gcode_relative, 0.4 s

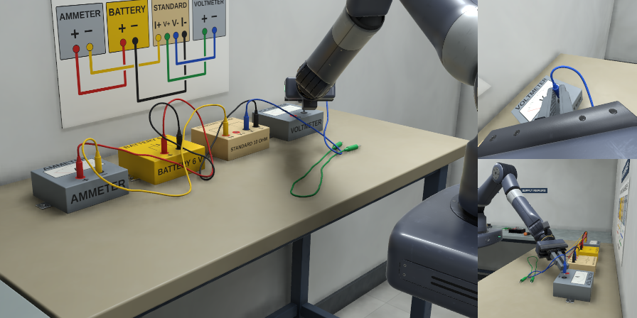R 704 -403 90, 60 -67 -43, -74 -67 0, 10. Camera -202 862 472, 63 -71 -33, -75 -66 1

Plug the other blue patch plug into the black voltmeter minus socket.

G91 G1 X0.2 Y0.1 Z-6.6 A0.0 B0.0 C0.0 S0.4
